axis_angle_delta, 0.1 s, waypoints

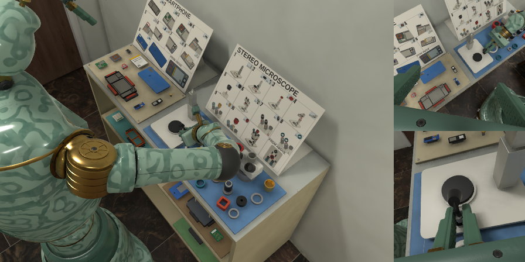R 497 -118 59, 18 72 -67, 97 -24 0, 11. L 453 175 496, 40 -46 -79, -85 -50 -14, 110. Base. Camera -123 -657 1139, 48 37 -80, 61 -79 0

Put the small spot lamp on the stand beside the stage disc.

right position: 0.0 -0.1 -0.2; rotation: -0.75 0.66 -0.07 0.2; gripper: 0.0
left position: 0.0 0.0 0.0; rotation: -0.97 0.08 0.21 0.2
base: 0.0 0.0 0.0
